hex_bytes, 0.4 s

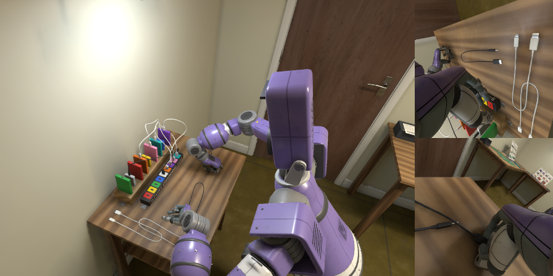R 115 1053 917, 4 100 0, 100 -4 0, 4, tips 18 33 106, 19 60 108, 6 44 67, -10 40 59. L -80 908 548, -83 47 29, -52 -49 -70, 20, tips 15 -29 125, 24 -64 125, 6 -64 125, -10 -40 66. Base. Camera 1049, 5 66 75, 100 -8 0

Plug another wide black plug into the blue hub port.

80380B6F2802801852FFF8058347E28027E27E280080E7D28008187CD800800800800800800CAD800800800800800800800800800800800800800800800
